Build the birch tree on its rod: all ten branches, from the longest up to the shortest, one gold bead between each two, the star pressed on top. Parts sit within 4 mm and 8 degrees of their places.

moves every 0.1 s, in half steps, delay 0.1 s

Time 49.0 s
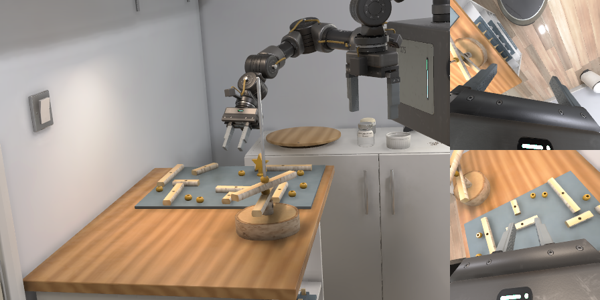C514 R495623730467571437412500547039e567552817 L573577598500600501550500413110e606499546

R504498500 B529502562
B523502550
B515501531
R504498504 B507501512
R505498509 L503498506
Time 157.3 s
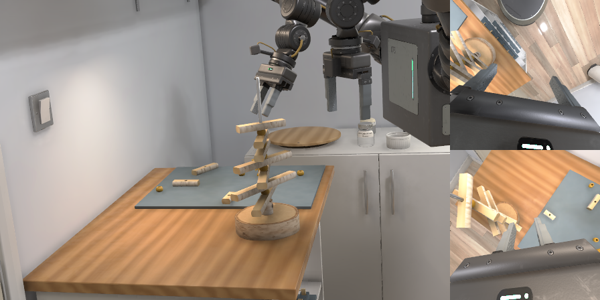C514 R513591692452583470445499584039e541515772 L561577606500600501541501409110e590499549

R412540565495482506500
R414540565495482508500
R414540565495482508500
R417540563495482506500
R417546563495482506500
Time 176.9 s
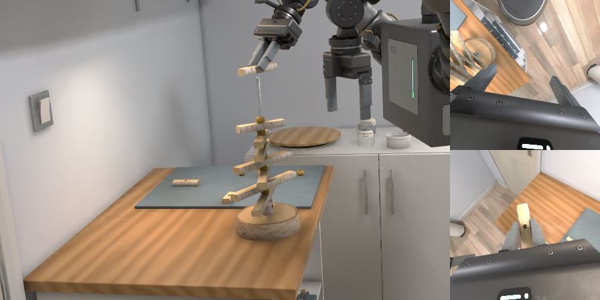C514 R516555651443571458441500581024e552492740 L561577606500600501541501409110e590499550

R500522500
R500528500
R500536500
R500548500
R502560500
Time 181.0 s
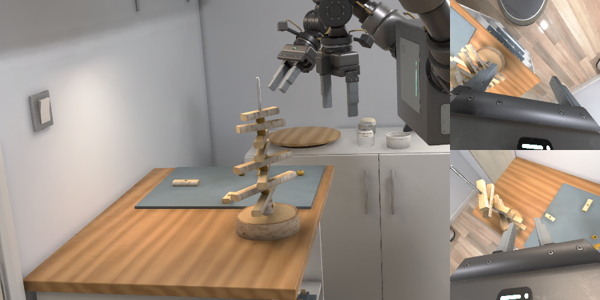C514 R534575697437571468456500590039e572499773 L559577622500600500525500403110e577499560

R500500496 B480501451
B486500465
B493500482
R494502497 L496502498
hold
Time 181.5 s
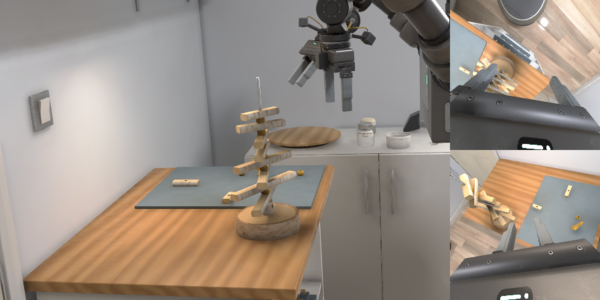C514 R543575708433570476466500594039e589498779 L560577630500600500515500401110e571499568

hold
hold
hold
hold
hold
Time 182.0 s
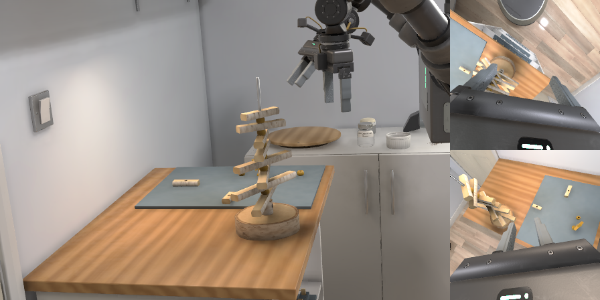C514 R543575708433570476466500594039e589498780 L559577630500600500514500401110e571499568

hold
hold
hold
R503514510500496500500
R506532523500494500500
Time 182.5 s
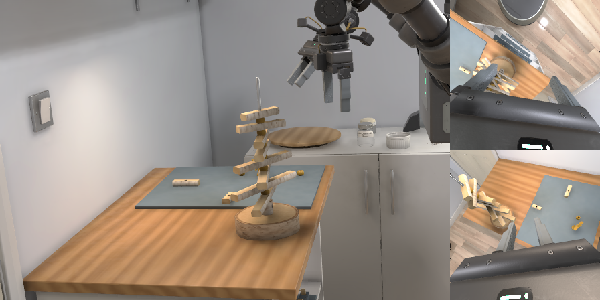C514 R543575709433570475465500594039e589499781 L559577630500600501514501401110e571499568

R506552539500490500500
R505564549500484500500
R508580557500480500500
R511588564500476500500
R513592566500474500500e542646629
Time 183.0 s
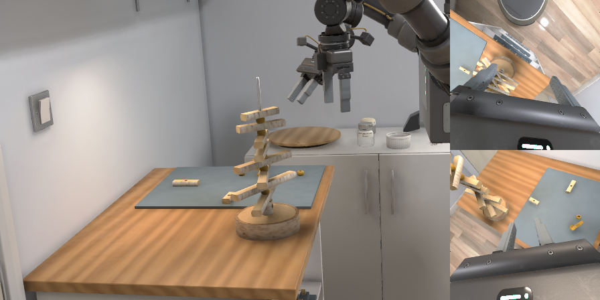C514 R544591719437571468454500589039e587515796 L559577630500600501514501401110e571499568

R513592566500472500500e567648622
R511592566500470500500e587640608
R511590566500470500500e595626587
R511592566500470502500e593602567
R511592566500472502500
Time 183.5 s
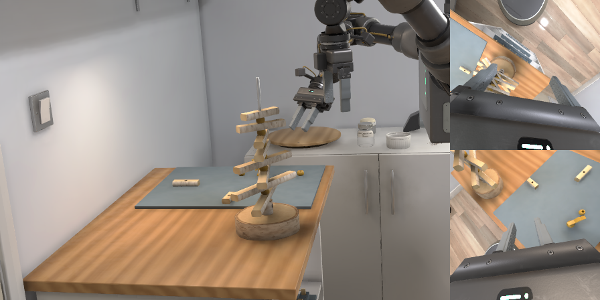C514 R547614736447571453434500575039e603550824 L559577631500600501514501401110e571499568

R511592566500474500500
R513590564500476500500
R510578555500480500500
R507562545500486502500
R505540529
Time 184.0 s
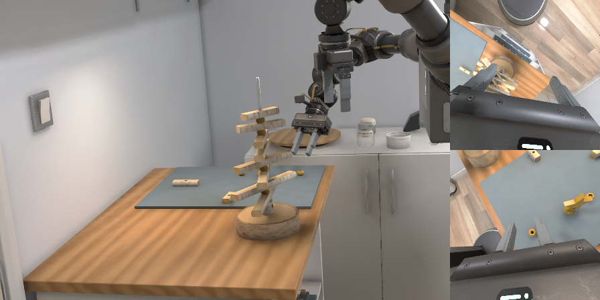C514 R549636752458571443420500560039e621566833 L559577631500600501514500401110e571499568

R504526519
R501512508
hold
hold
hold
hold
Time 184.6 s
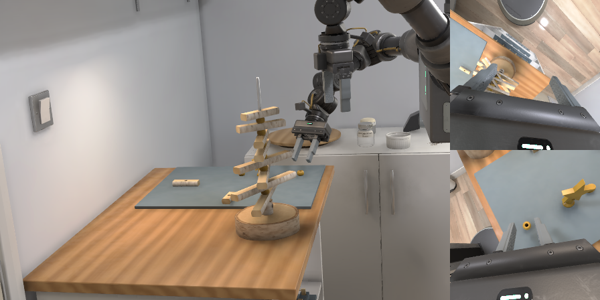C514 R550641755458570443419500558039e623569834 L559577630500600501514500401110e571499568

R497514494
R491528487
R489538487
R491538489
R495528493
R498516496
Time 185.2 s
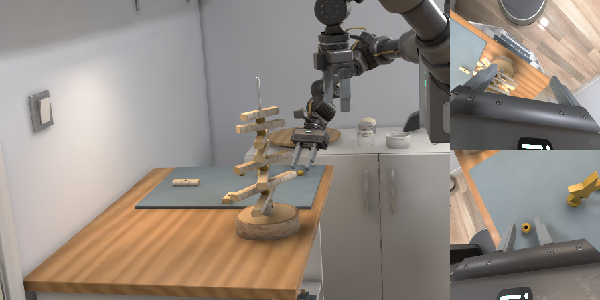C514 R548649753458570442419500558039e619574831 L559577630500600501514500401110e571499568

R500506498500500500500
hold
hold
R500500500500500500461
hold
hold
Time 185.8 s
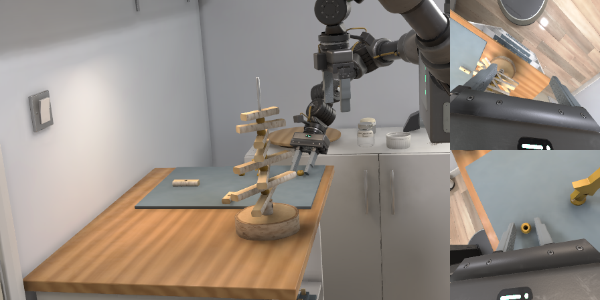C514 R548650752458570442419500558039e619574831 L559577630500600501514500401110e571499568

hold
hold
hold
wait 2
R500476500e498480502
R498452496
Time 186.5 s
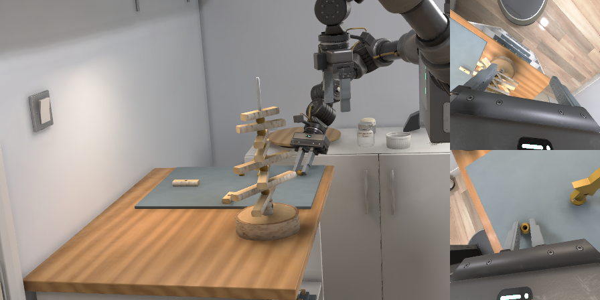C514 R548650752458570442419500558020e619574831 L559577630500600501514500401110e571499568

R492432481500496500500
R484424462500492498500
R476418443500490498500
R471414432500488500500
R470416424500486500500
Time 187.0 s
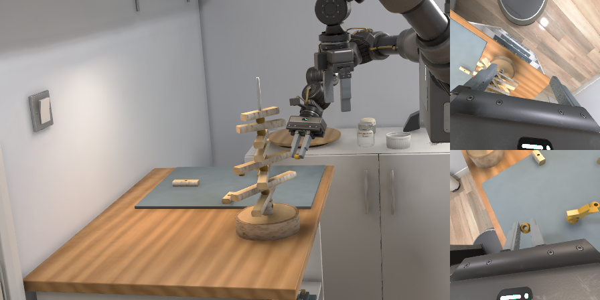C514 R544631744462570440416500554020e610564829 L559577631500600500514500401110e571499568

R468418424500484500500e428446460
R468418424500484500500e430444458
R468418424500484500500
R468418422500482500500
R468420422500482500500
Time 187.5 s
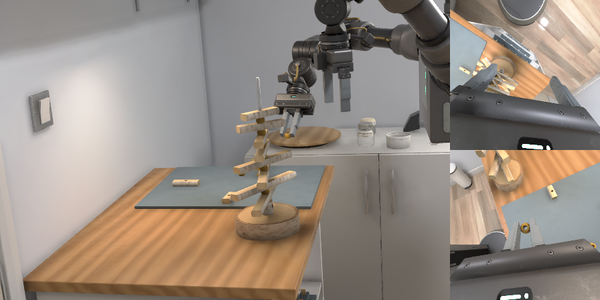C514 R537610725470571436409500542020e593551817 L559577630500600500514500401110e571499568

R468418422500482500500
R470420424500484500500
R468418424500484502500
R468420424500482502500
R470420424500482500500e460442425
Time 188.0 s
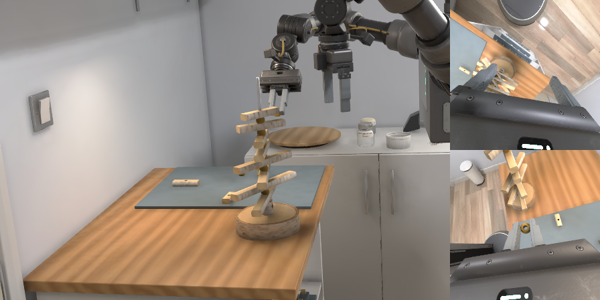C514 R530592707479571432404500529020e582540804 L559577630500600500514500401110e571499568

R468420424500484500500
R468418424500484502500
R468420422500484502500
R468424422500486500500
R467426420498486500500
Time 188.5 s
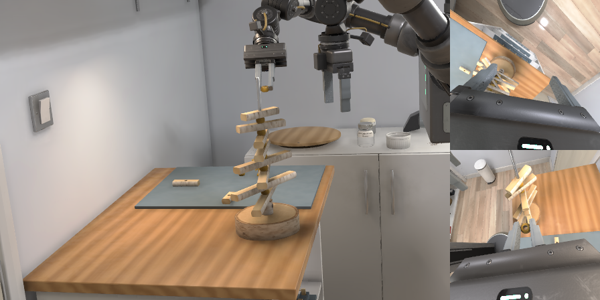C514 R521569685491571430401500513020e571524778 L559577630500600500514500401110e571499568

R465430416498486500500
R465440414500488502500
R469458420500492502500
R473474433500496502500
R479490453
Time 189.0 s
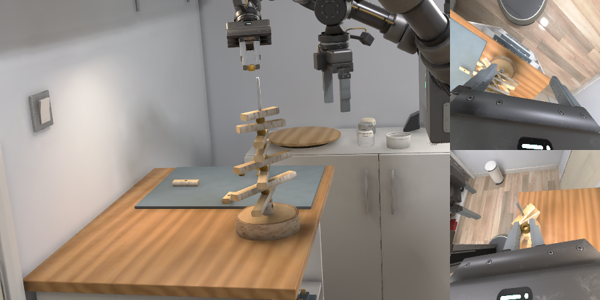C514 R513555666498571429400500502020e569516755 L559577630500600500514500401110e571499568

R487496474
R493500491
hold
R500500500
hold
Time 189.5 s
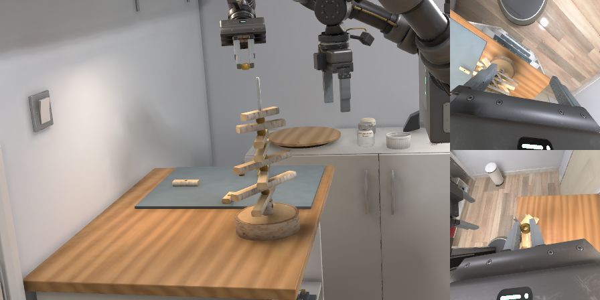C514 R510554659498570429400499502020e568516745 L559577631500600500514500401110e571499568

hold
R509500487
R517500474
R524502462500498498500
R526502461
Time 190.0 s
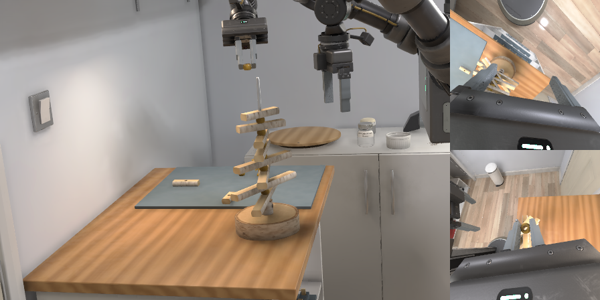C514 R512554655498570429400500502020e568516743 L559577631500600500514500401110e571499568

R522508468500500500500
R514516479
R507522493
R502524500
R500532502
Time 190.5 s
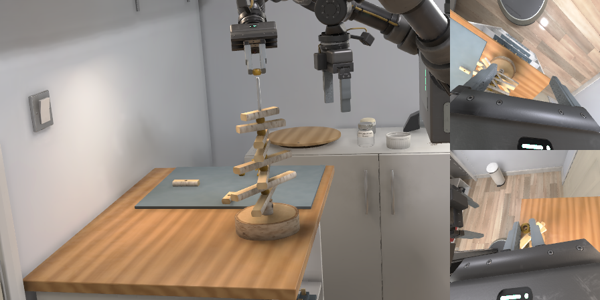C514 R516557649499571429400500502020e567518743 L559577630500600501514500401110e571499568

R500542500
R500558500
R500570500
R500568500
R500554502
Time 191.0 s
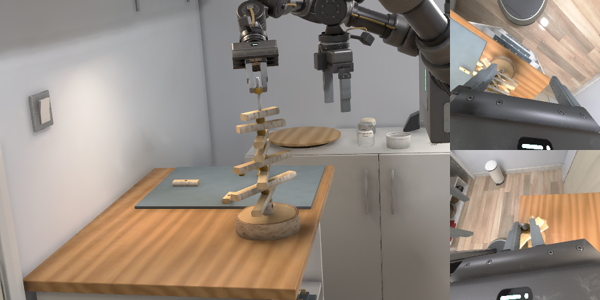C514 R516571649499571429400500502020e563527746 L559577630500600501514501401110e571499568

R500534500
R500518500
hold
hold
hold
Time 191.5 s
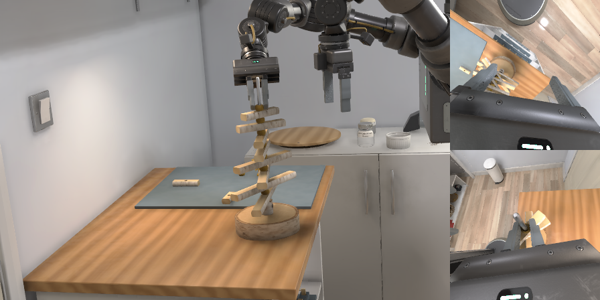C514 R516578649499571429400500502020e562530747 L559577630500600501514500401110e571499568

hold
R500500500500500500519
hold
hold
hold
R502498502
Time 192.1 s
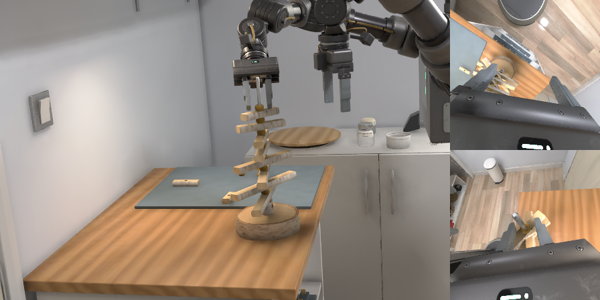C514 R516578649499571429400500502039e562530747 L559577630500600501514500401110e571499568

R502486514
R500478532
R490484553500504500500
R480500570500508500500
R467524583500520500500
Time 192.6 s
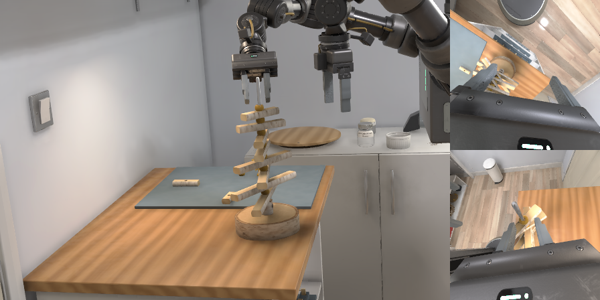C514 R515575659497571429400500504039e563528754 L559577630500600501514501401110e571499568

R458546586500532500500
R457556580500540500500
R458554574500540500500
R460550568500540500500
R462550566500540500500
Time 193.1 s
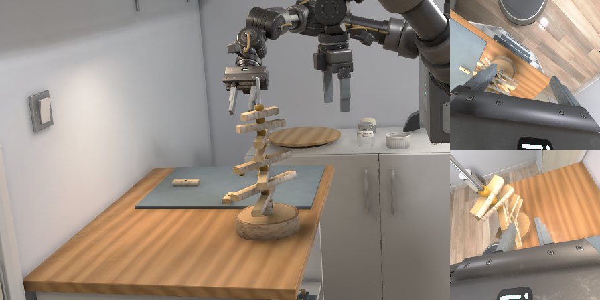C514 R505586677477570433405500532039e564535769 L559577631500600501514500401110e571499568

R463548564500540500500
R465546563500540500500
R465544561500540500500
R465544563500540500500
R465544561500540500500
